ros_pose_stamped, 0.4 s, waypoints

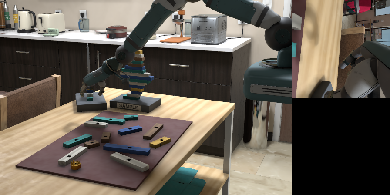R 780 91 104, 44 -40 -81, 69 72 2, 38, tips 15 11 124, 15 83 125, 6 44 74. Base. Camera -113 1377 526, 43 -86 -27, -90 -44 -1
pose: {position: {x: 0.7795, y: 0.0909, z: 0.1039}, orientation: {x: 0.357, y: 0.881, z: -0.109, w: 0.292}}
gripper: {position: 0.0377}
thumb: {thumb_x: 0.0152, thumb_y: 0.0106, thumb_z: 0.1243}
index: {index_x: 0.0149, index_y: 0.0828, index_z: 0.1252}
middle: {middle_x: 0.0059, middle_y: 0.0437, middle_z: 0.0740}
base: {forward: 0.0000, left: 0.0000, turn_left: 0.000}

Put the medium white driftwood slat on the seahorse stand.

pose: {position: {x: 0.7025, y: 0.1938, z: 0.0577}, orientation: {x: 0.297, y: 0.911, z: -0.088, w: 0.274}}
gripper: {position: 0.0378}
thumb: {thumb_x: 0.0152, thumb_y: 0.0105, thumb_z: 0.1243}
index: {index_x: 0.0149, index_y: 0.0834, index_z: 0.1252}
middle: {middle_x: 0.0057, middle_y: 0.0439, middle_z: 0.0737}
base: {forward: -0.0001, left: 0.0000, turn_left: 0.000}
